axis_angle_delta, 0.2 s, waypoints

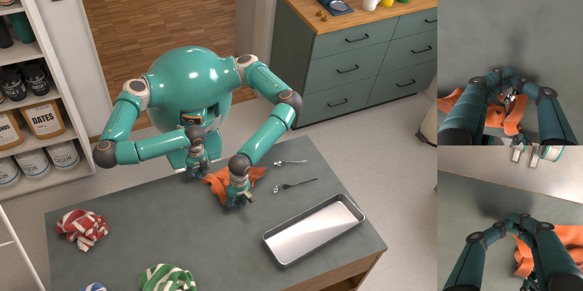R 389 -81 882, -1 0 -100, -30 95 1, 0, tips 0 -4 144, 12 5 145, -12 3 147. L 562 19 884, 0 0 -100, 30 -95 0, 0, tips 0 8 144, 12 -2 145, -12 -2 145. Base. Camera 1274 -280 2101, -62 20 -76, 32 95 -1

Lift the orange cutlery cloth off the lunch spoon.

right position: 0.0 -0.1 1.4; rotation: -0.87 0.50 0.00 0.5; gripper: 9.0; thumb: 0.0 -5.8 0.2; index: 0.0 5.5 0.2; middle: 0.0 5.2 0.2
left position: -0.1 0.0 1.2; rotation: -0.35 -0.61 0.71 0.7; gripper: 8.4; thumb: 0.0 4.9 0.2; index: 0.0 -5.2 0.3; middle: 0.0 -5.5 0.2
base: 0.0 0.0 0.0
